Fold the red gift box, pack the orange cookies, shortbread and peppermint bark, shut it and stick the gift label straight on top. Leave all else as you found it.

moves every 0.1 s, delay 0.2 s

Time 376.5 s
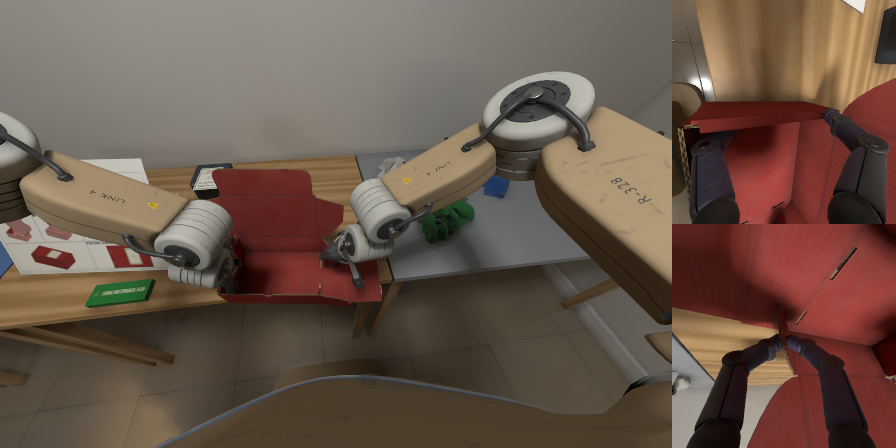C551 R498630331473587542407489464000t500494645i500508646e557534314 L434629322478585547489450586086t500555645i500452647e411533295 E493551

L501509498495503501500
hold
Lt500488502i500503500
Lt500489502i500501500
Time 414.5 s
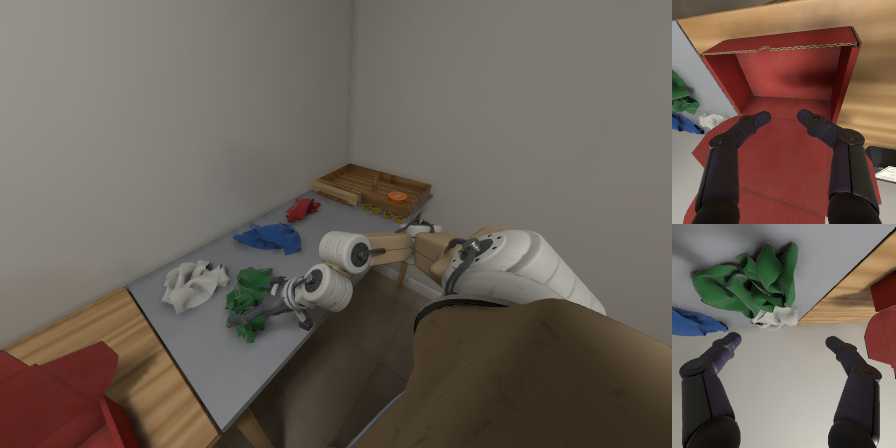C535 R452612332425559532453487413100t500441646i500558647e548581347 L384611244490589544433527431030t500524646i500477646e384536160 E448535

B504423500
B504423500
B504423500
B503423500
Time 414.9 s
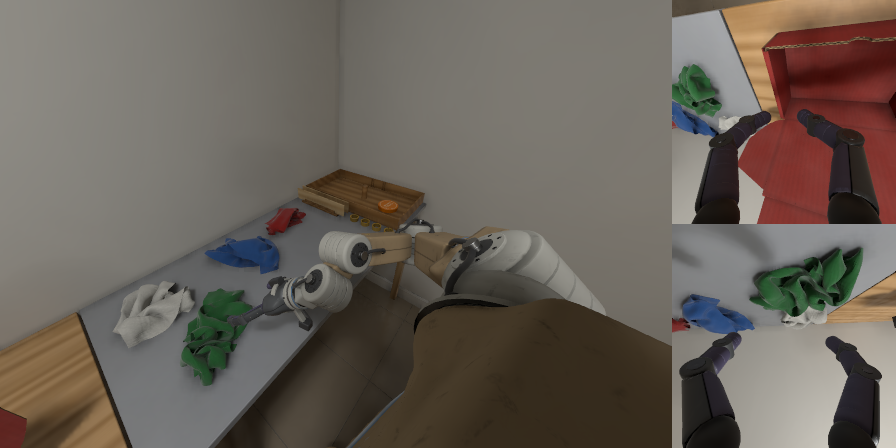C535 R452612332425558532453487413100t500441646i500558647e548581347 L384611244490589544433527431030t500524646i500477646e384536161 E448535

B504421500
B504423499
B503425499
B503428500
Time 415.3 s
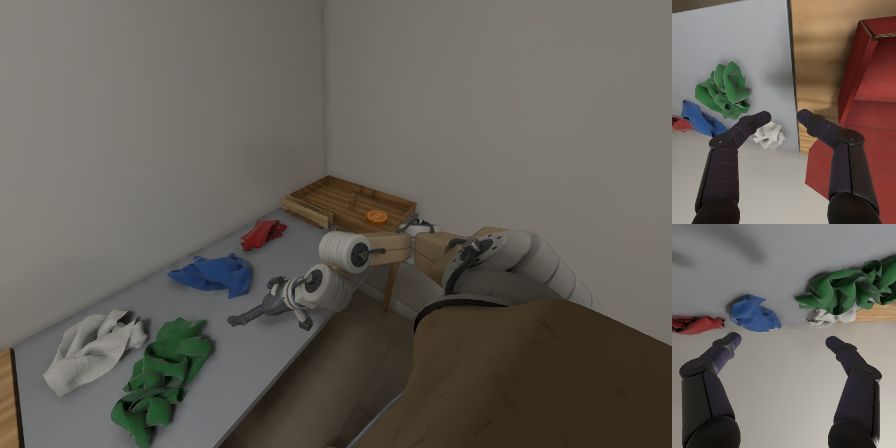C535 R452612332425558532453487413100t500441646i500558647e548581347 L384611244490589544433527431030t500524646i500477646e384536161 E448535

B503430500
B503432500
B503435500
B503442500
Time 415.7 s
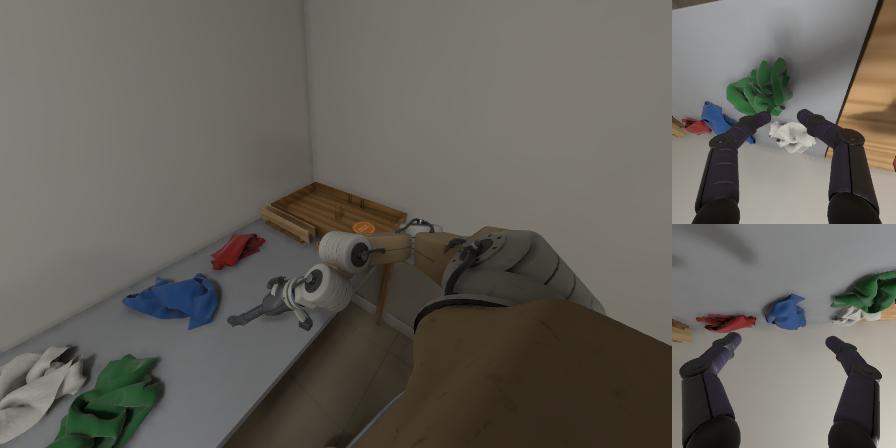C535 R452612332425558532453487413100t500441646i500558647e547581347 L384611243489589544433527430030t500524646i500477646e384536160 E448535

B503445500
B502451500
B502456500
B502462500
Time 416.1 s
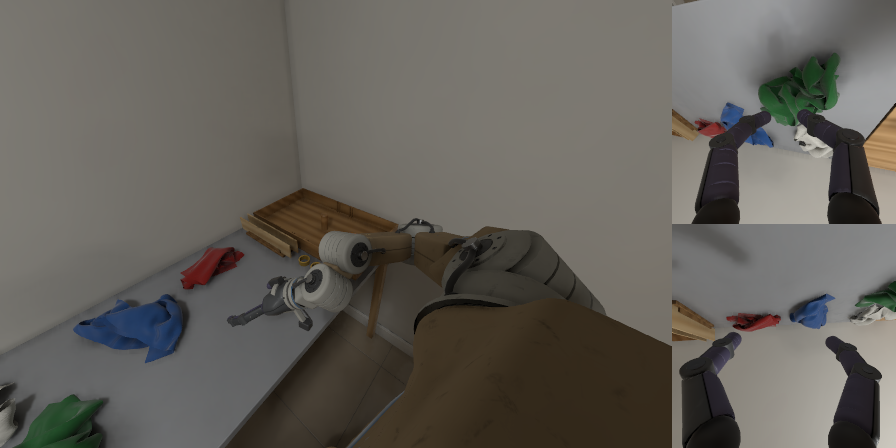C535 R452612332425558531453487413100t500441646i500558647e547581346 L383611243489589544433526430030t500524646i500477646e383536160 E448535

B502468500
B501473500
B501480500
B501486500
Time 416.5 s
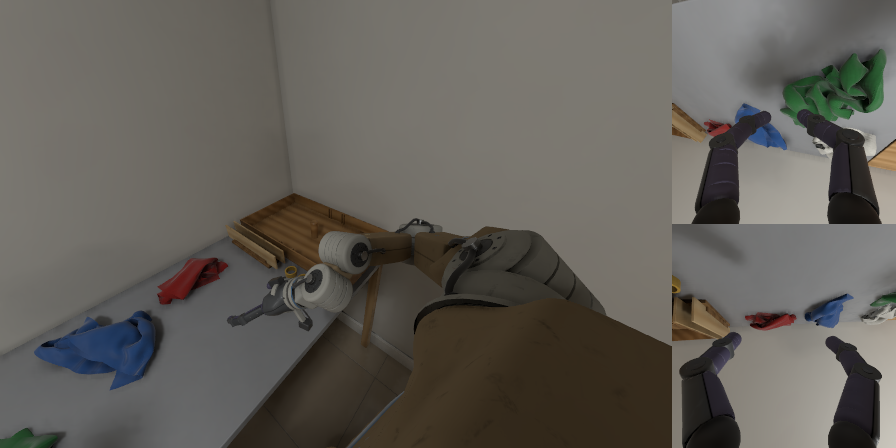C535 R452612332425558532453487413100t500441646i500558647e547581346 L383611243489589544433526430030t500524646i500477646e383536160 E448535

B500493500
hold
hold
hold
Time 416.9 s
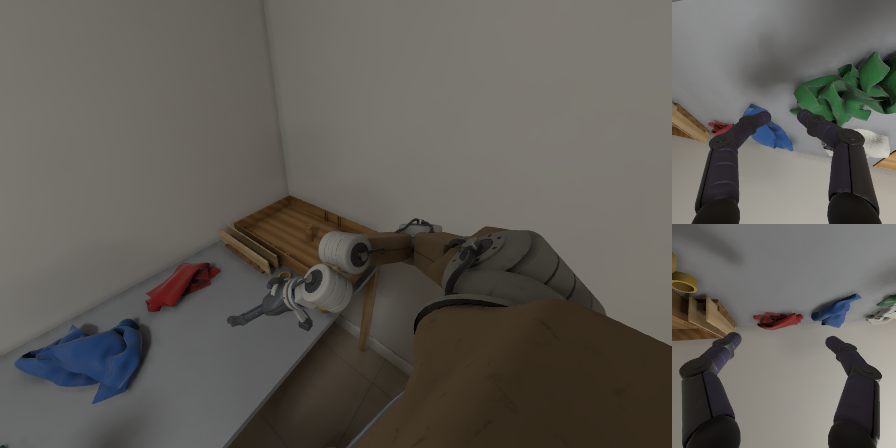C535 R452612332425558531453487413100t500441646i500558647e547581346 L383611243489589544433526430030t500524646i500477646e383536160 E448535

hold
R513500518499500499500t500498500i500502500
R525500537499501497500t500492500i500508500
R534499551497501493500
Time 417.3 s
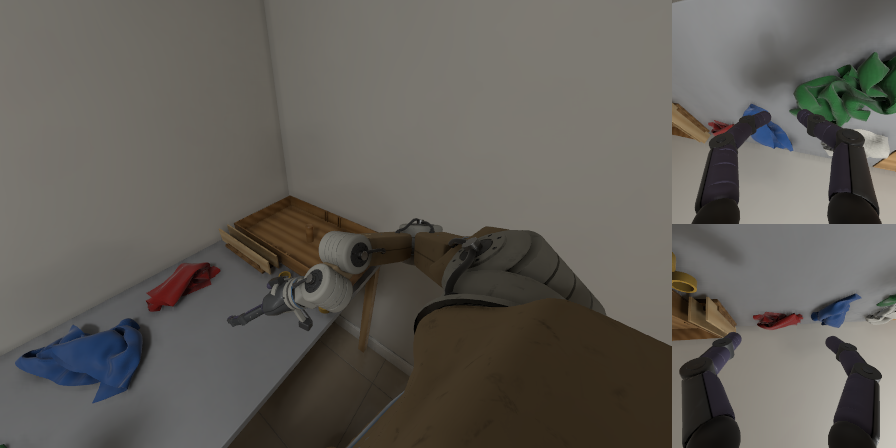C535 R452612332425558532453487413100t500441646i500558647e548581347 L384611243489589544433527430030t500524646i500477646e384536160 E448535

R536499557495502489500t500495500
R537500558494502486500
R537501558494503485500
R537500557494503485500
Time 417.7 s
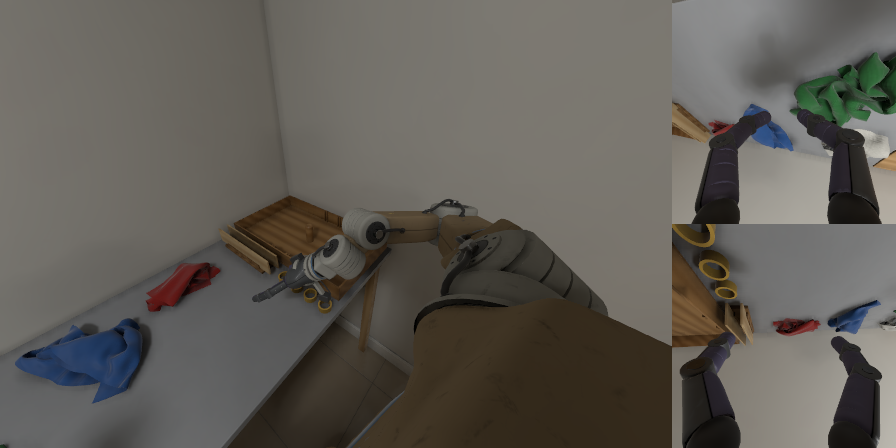C535 R464612350432566530451488414115t500433646i500565647e564568350 L383611243489589544433527431030t500524646i500477646e383536160 E448535

R537500558494503485500
R537500558494503485500
R537501558494503485500e481495508
R536502557494503485500e473490511
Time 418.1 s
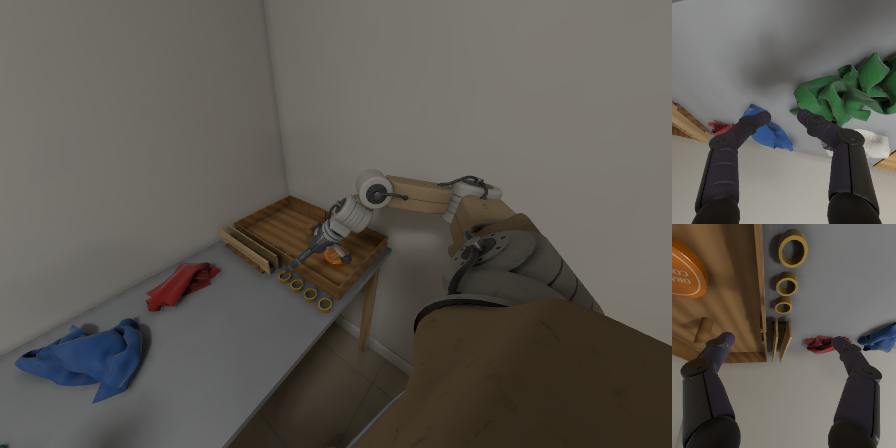C535 R479614374448581526445492417116t500433646i500566647e569557351 L384611243489589544433527430030t500524646i500477646e384536160 E448535

R535504555495503485500e467486512
R533513552496504485500e460485512
R528524544496503486500e454488509
R518532527499502491500e466498506
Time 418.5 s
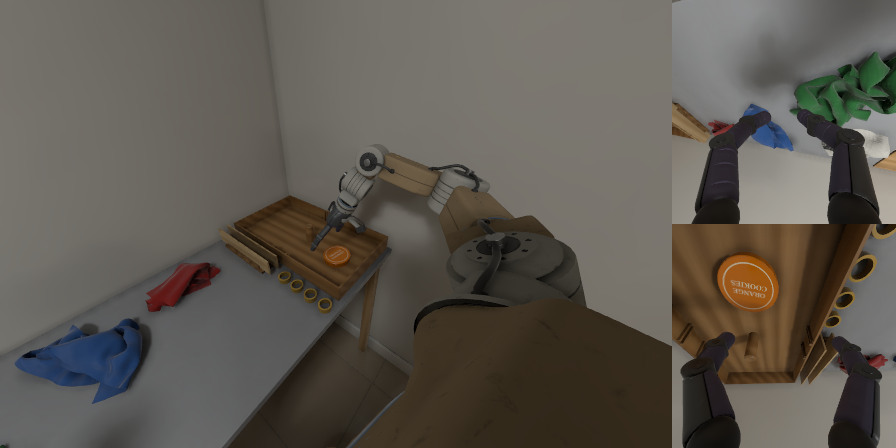C535 R494615398466592519441495419116t500433646i500566647e561553354 L384611243489589544433527430030t500524646i500477646e384536160 E448535

R508534512e483507501
R503524501e494510500
hold
hold
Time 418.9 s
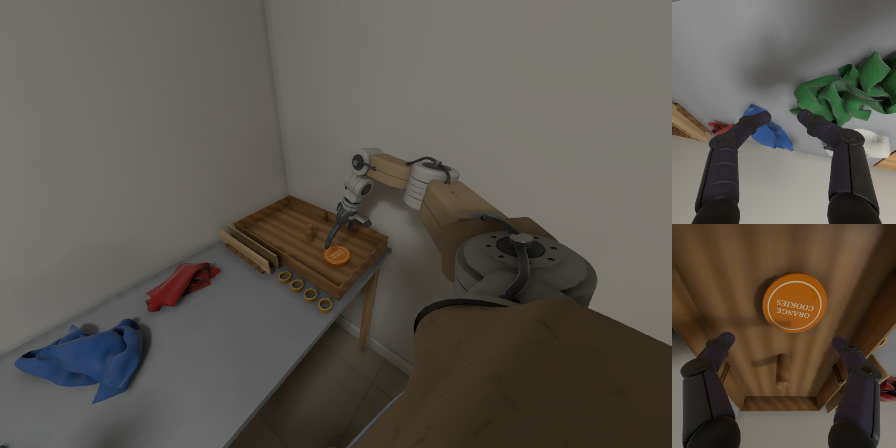C535 R503628410477596516438498421116t500433646i500566647e549551356 L384611243489589544433527430030t500524646i500477646e384536160 E448535

R499499498
R499501497t500499500i500501500
R497509493
R496518489i500501500
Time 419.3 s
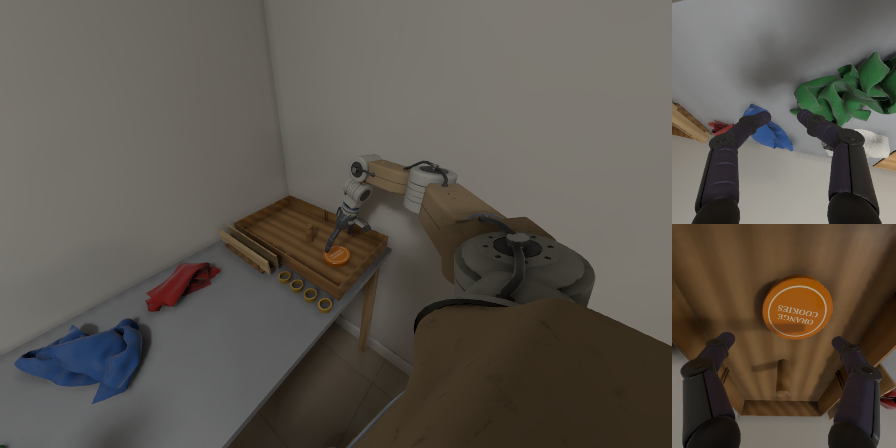C535 R503630411478596517438500421116t500433646i500566647e549553356 L384611243489589544433527430030t500524646i500477646e384536160 E448535

R495523488
R497524490
R498521494
R500515497t500507500i500494500
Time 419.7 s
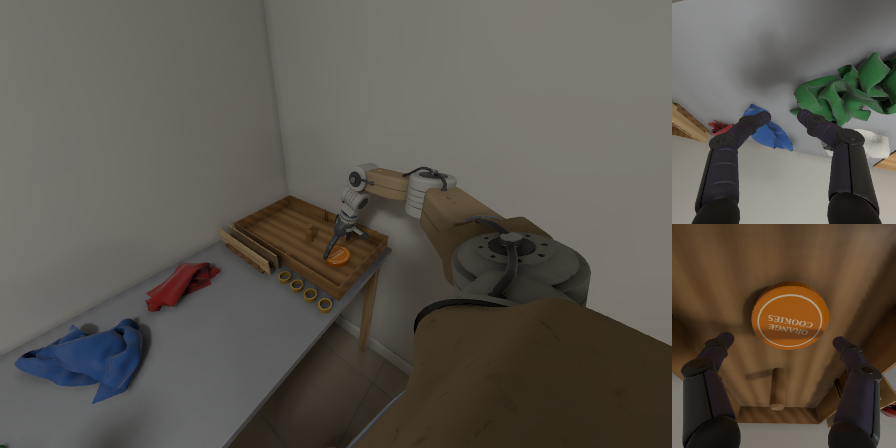C535 R501637408478596517438500421118t500432646i500567647e550556356 L384611243489589544433527430030t500524646i500477646e384536160 E448535

Rt500513500i500488500
R500501498i500488500
Rt500508500i500495500
Rt500498500
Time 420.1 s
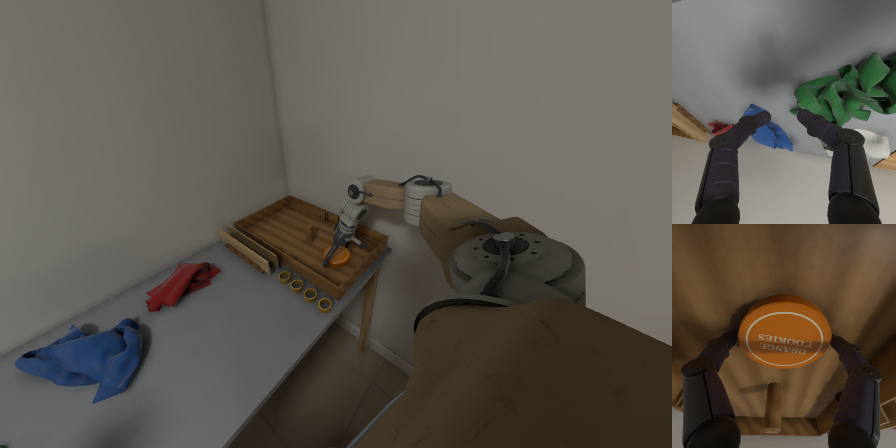C535 R501644406478596517438500421107t500439646i500562647e549559355 L384611243489589544433527430030t500524646i500477646e384536160 E448535

Rt500503502i500485501
Rt500513502i500469499
R501498499t500523501i500459496
Rt500525501i500464497
